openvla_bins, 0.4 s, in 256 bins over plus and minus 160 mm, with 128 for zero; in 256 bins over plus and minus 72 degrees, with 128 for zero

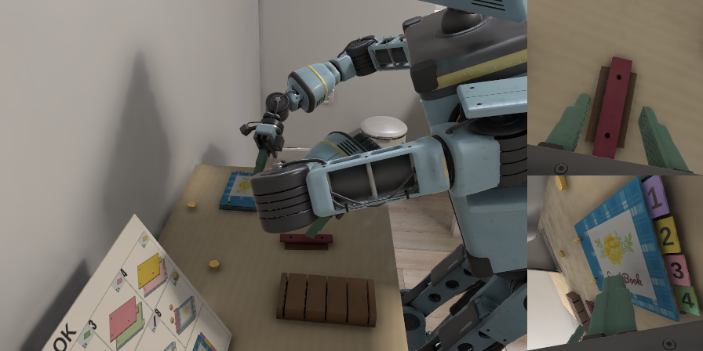R -15 -10 1359, -26 89 -37, 20 42 88, 0. L 108 110 1130, -48 74 47, 5 -52 86, 52. Base. Camera 1537, -2 -86 -52

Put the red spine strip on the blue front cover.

128 128 128 128 128 128 0 120 143 138 128 128 128 121 128 128 128
